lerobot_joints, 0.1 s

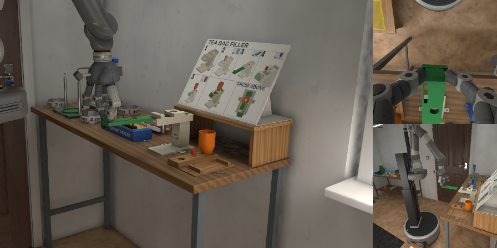R joints 67 14 40 136 -27 36 -87, 386 -186 171, 5 -3 -100, 42 91 -1, 25, tips 0 -25 175, 30 94 176, 0 23 178, -30 94 176. Torso joints 848. Base. Camera -706 -984 474, 88 41 -24, 43 -90 3
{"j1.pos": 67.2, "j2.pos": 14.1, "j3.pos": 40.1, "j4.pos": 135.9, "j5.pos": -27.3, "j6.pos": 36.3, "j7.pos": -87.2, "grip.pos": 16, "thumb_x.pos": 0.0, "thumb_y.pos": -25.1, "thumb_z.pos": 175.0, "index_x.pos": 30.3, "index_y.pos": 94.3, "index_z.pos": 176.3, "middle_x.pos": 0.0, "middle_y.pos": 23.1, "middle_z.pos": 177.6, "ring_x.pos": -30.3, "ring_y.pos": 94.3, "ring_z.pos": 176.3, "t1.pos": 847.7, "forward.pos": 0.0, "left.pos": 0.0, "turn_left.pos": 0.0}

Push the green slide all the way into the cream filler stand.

{"j1.pos": 66.8, "j2.pos": 13.9, "j3.pos": 40.7, "j4.pos": 136.1, "j5.pos": -26.5, "j6.pos": 36.3, "j7.pos": -86.8, "grip.pos": 6, "thumb_x.pos": 0.0, "thumb_y.pos": 2.6, "thumb_z.pos": 163.2, "index_x.pos": 30.3, "index_y.pos": 94.2, "index_z.pos": 176.3, "middle_x.pos": 0.0, "middle_y.pos": -20.1, "middle_z.pos": 154.7, "ring_x.pos": -30.3, "ring_y.pos": 94.2, "ring_z.pos": 176.3, "t1.pos": 847.8, "forward.pos": -0.1, "left.pos": 0.0, "turn_left.pos": 0.0}
